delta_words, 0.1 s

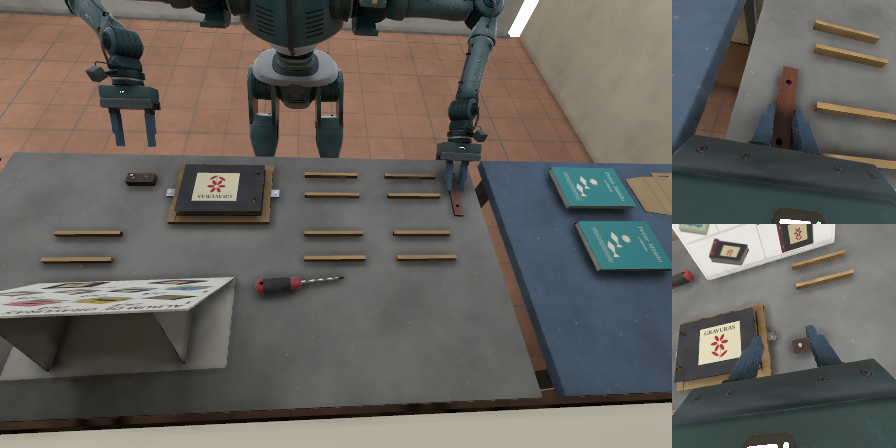R -434 586 564, 3 71 -70, -100 0 -4, 60. L 390 706 567, 0 64 -77, -100 1 1, 25. Base. Camera 1583, 6 85 52, 100 -7 0

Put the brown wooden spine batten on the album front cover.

L up 1 close 13 B500500500
